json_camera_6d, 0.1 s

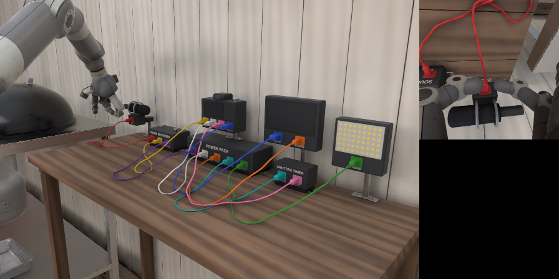R -391 -104 1436, 17 80 58, -72 -30 63, 15, tips 0 -21 158, 30 109 170, 0 17 161, -30 99 175. Base. Camera 392, 0 -97 -25
{"arm": {"position": [-0.391, -0.104, 1.436], "rotation": [-0.674, 0.520, -0.524, -0.719, -0.299, 0.628], "gripper": 0.015, "thumb": [0.000, -0.021, 0.158], "index": [0.030, 0.109, 0.170], "middle": [0.000, 0.017, 0.161], "ring": [-0.030, 0.099, 0.175]}, "base": [0.000, 0.000, 0.000]}

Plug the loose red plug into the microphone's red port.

{"arm": {"position": [-0.414, -0.130, 1.403], "rotation": [-0.676, 0.515, -0.527, -0.717, -0.296, 0.631], "gripper": 0.044, "thumb": [0.000, -0.035, 0.158], "index": [0.030, 0.121, 0.161], "middle": [0.000, 0.033, 0.160], "ring": [-0.030, 0.116, 0.164]}, "base": [0.000, 0.000, 0.000]}
